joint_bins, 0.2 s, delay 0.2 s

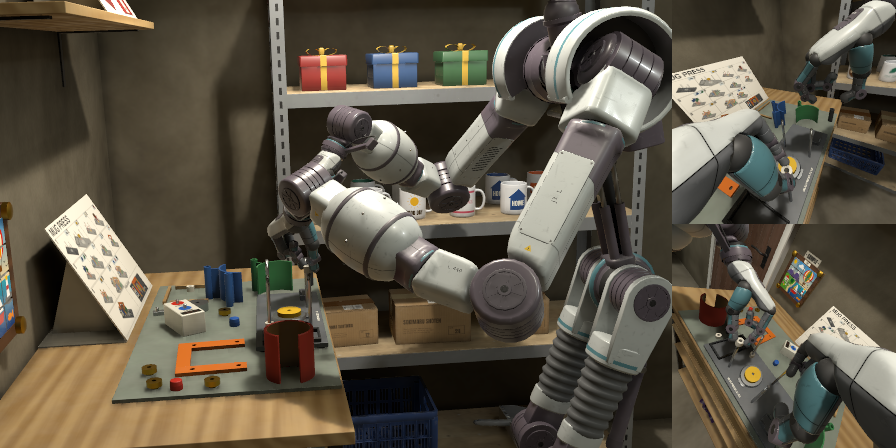R joints 33 42 -21 128 44 -86 18, 569 -191 219, 0 0 -100, 90 44 0, 30, tips 24 23 135, 24 93 137, 8 54 93. L joints 44 26 -36 106 63 -75 10, 600 -32 167, -30 -31 -90, -72 70 0, 5, tips 22 -37 154, 24 -72 156, 8 -55 84. Torso joints 546. Base. Camera 656 1652 623, -7 -97 -22, -100 8 -3

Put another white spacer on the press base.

128 128 128 128 128 128 128 64 128 128 128 128 128 128 128 128 128 124 128 127 124 126 133 123 0 128 128 128 128 128 128 128 128 128 128 128 128 128
